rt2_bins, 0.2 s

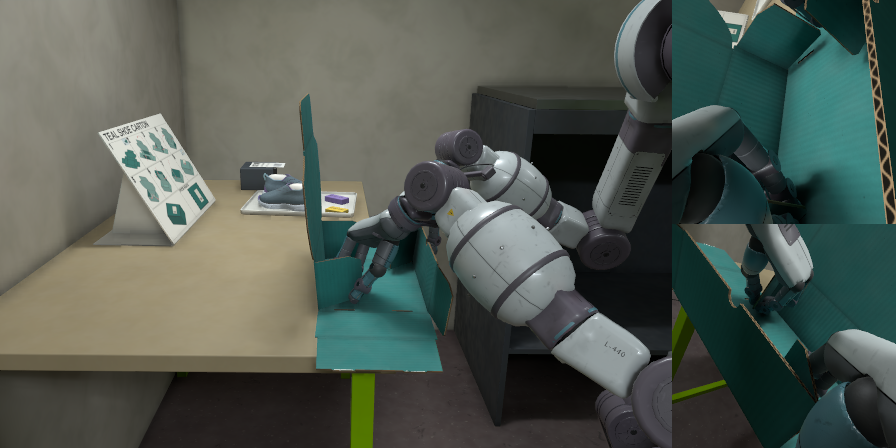R 561 -195 812, 9 7 -99, 79 61 12, 105, tips 21 -4 154, 30 122 154, 6 120 154. L 681 29 806, 36 26 -90, -62 78 -3, 0, tips 22 -46 153, 31 -62 153, 7 -66 154. Base. Camera 636 969 1217, 7 -95 -29, -100 -8 1

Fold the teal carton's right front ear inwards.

0 119 135 129 127 130 124 30 128 128 128 128 128 128 128 128 128 128 128 128 128 128 128 255 128 128 128 128 128 128 128 128 128 128 128 128
